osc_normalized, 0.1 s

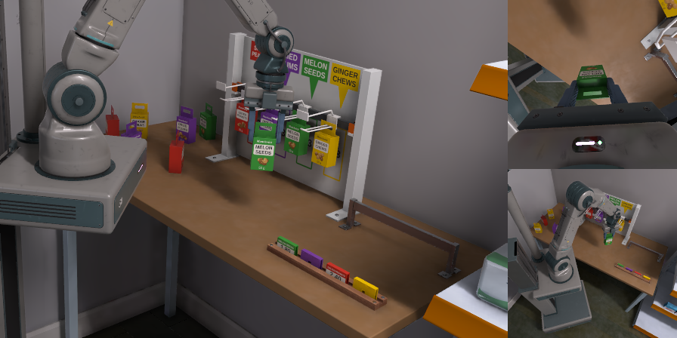R 451 188 216, -1 -3 -100, 100 7 -1, 53. Base. Camera 458 -1290 707, -2 93 -36, 100 5 8

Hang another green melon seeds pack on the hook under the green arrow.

[-0.001, 0.038, -0.002, -0.006, 0.000, -0.115, 0.06, 0.000, 0.000, 0.000]
